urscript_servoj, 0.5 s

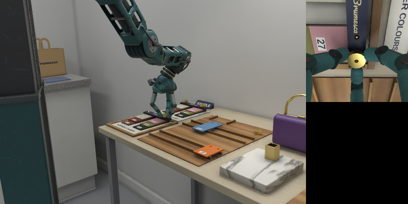R joints -39 33 51 30 -111 50, 375 305 843, 0 0 -100, 99 -13 0, 24, tips 0 -21 152, 17 10 152, -17 10 152. Torso joints 773. Base. Camera 4 -830 1193, 26 93 -24, 96 -28 -4
servoj([-0.6830, 0.5707, 0.8864, 0.5166, -1.9326, 0.8772])
rq_move(214)
set_thumb([0.000, -0.021, 0.152])
set_index([0.017, 0.010, 0.152])
set_middle([-0.017, 0.010, 0.152])
set_torso([0.773])
set_base([0.000, 0.000, 0.0000])

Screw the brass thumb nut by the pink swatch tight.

servoj([-0.6402, 0.3295, 1.2951, 0.6815, -1.5017, 1.7436])
rq_move(244)
set_thumb([0.000, -0.015, 0.150])
set_index([0.009, 0.005, 0.149])
set_middle([-0.010, 0.006, 0.149])
set_base([0.000, 0.000, -0.0002])
